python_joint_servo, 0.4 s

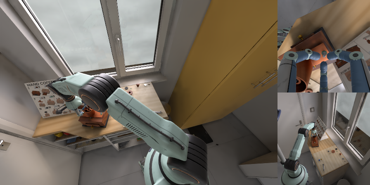R joints -34 55 57 -1 66 37, 530 376 129, -5 0 -100, 100 -4 -5, 19, tips 0 -18 132, 15 9 132, -15 9 132. Torso joints 315. Base. Camera 37 172 733, 57 -31 -76, -48 -88 0
arm.servo_j([-0.601, 0.953, 1.000, -0.018, 1.156, 0.653])
arm.gripper.move(0.019)
arm.move_thumb(0.000, -0.018, 0.132)
arm.move_index(0.015, 0.009, 0.132)
arm.move_middle(-0.015, 0.009, 0.132)
torso.move(0.315)
base.move(0.000, 0.000, 0.000)

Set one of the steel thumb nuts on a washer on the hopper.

arm.servo_j([-0.602, 0.942, 0.994, -0.018, 1.175, 0.654])
arm.move_index(0.016, 0.009, 0.133)
